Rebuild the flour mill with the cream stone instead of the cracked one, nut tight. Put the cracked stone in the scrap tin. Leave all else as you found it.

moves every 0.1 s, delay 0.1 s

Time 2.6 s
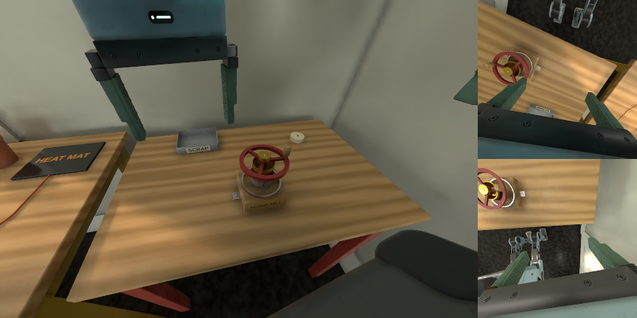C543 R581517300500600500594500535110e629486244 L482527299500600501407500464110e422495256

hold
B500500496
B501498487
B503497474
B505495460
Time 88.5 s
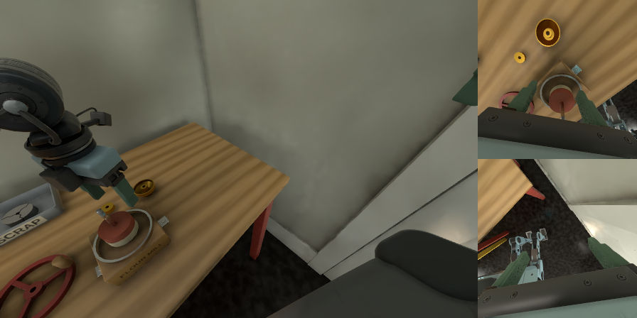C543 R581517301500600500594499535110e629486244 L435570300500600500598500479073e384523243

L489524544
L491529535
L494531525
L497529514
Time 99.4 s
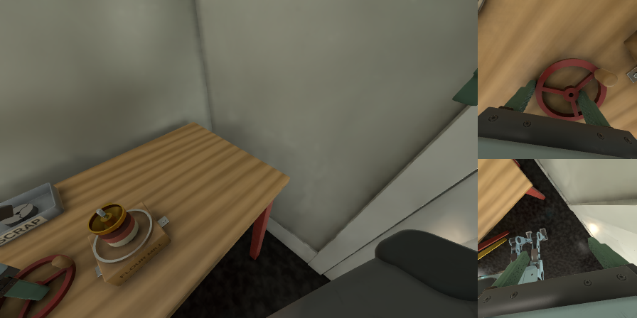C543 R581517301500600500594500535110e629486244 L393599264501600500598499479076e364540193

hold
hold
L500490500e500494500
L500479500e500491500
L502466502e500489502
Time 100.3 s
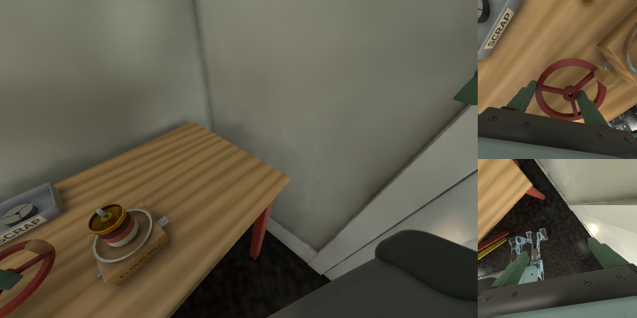C543 R581517300500600500594499535110e629486244 L396578266500600500598500479075e364534196

L526460515
L530465517e509478533
L533469519e512478536
L536474521500500500500e515479538
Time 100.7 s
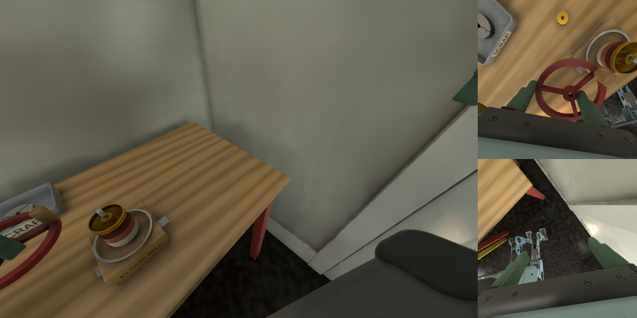C543 R581517301500600500594499535110e629486244 L408562273500600500598500479075e367526208

L538479523e518482540
L539484523e520484539
L538490521500500500500e520487535
L531500517e516493527
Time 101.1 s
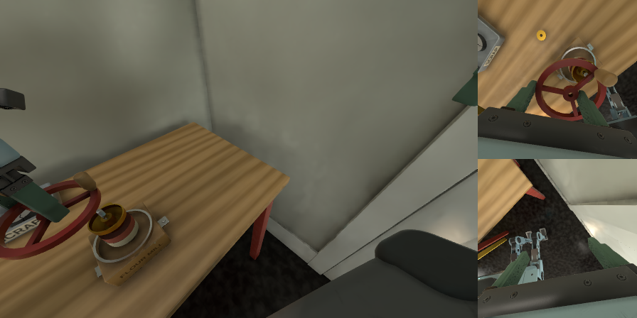C543 R581517301501600500594499535110e629486244 L424554283500600500598500479075e374518225

L522509512e511499519
L511513506e504504509
L503511502e500504502
L500506500
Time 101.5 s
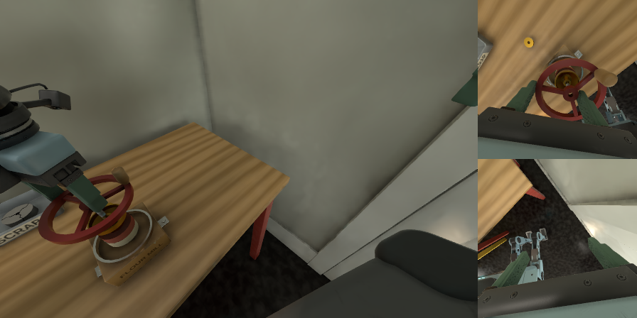C543 R581517301500600500594500535110e629486244 L432557287500600500598500479075e379517234

hold
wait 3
L500501500
L500502500
L500504499
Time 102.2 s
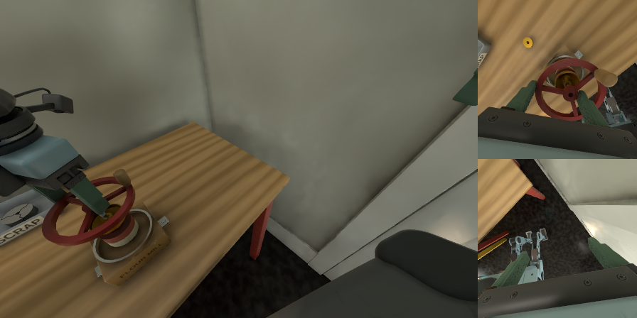C543 R581517301500600500594500535110e629486244 L432558287500600500598500479075e379517234

L500505499
L500505500
L500505500
L500505500
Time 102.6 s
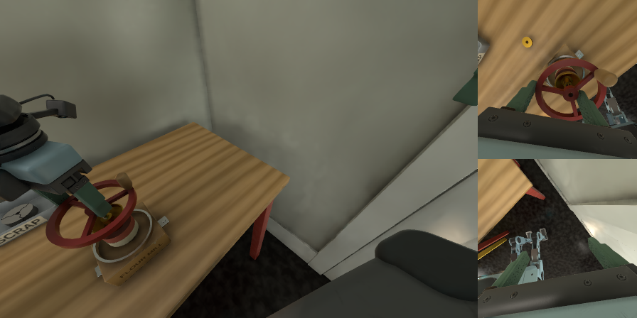C543 R581517301500600500594500535110e629486244 L432561287500600500598500479075e379519233

L500505500
L500505500
L500505500
L500505500
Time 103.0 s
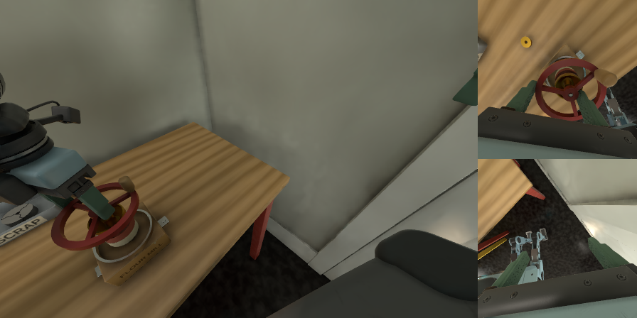C543 R581517301500600500594500535110e629486244 L432563287500600500598500479075e378520234

L500505500
L500505500
L500505500
L500505500
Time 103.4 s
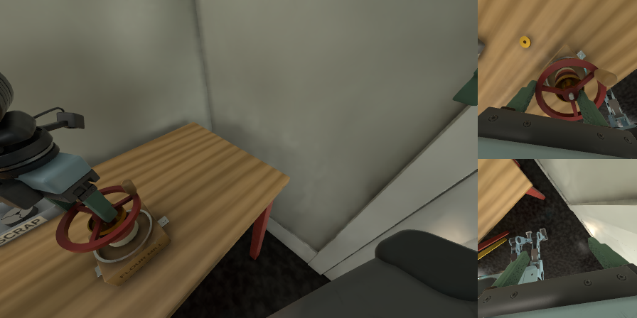C543 R581517301500600500594500535110e629486244 L432566287500600500598500479075e378521234

L500504500
hold
hold
L500499500500500500500
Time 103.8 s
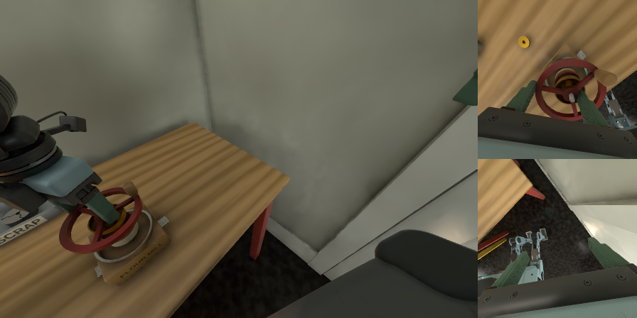C543 R581517301500600500594500535110e629486244 L432567287500600500598500479075e378522233

hold
hold
hold
L500500500500500500514
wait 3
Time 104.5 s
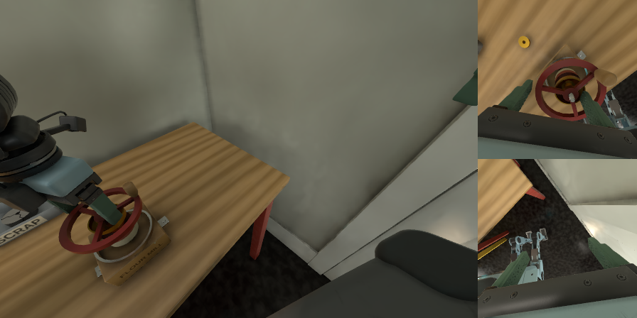C543 R581517301500600500594500535110e629486244 L432567287500600500598500479089e378522234

L500496500
L500484500
L496475504500498500500
L487474512500493500500
